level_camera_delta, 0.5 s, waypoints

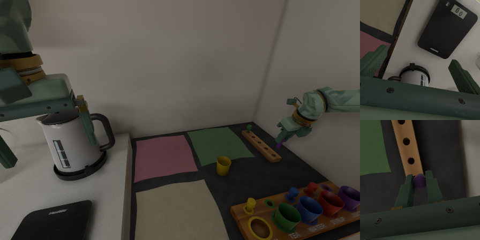R 420 383 505, -6 95 32, 97 -1 23, 21. L -226 179 211, 0 100 0, -88 0 -47, 110. Base. Head -28 30. Camera 1362, 0 50 87, 100 0 0

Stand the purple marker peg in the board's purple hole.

R562502365499500500494 L500500500500500500500 B500500500
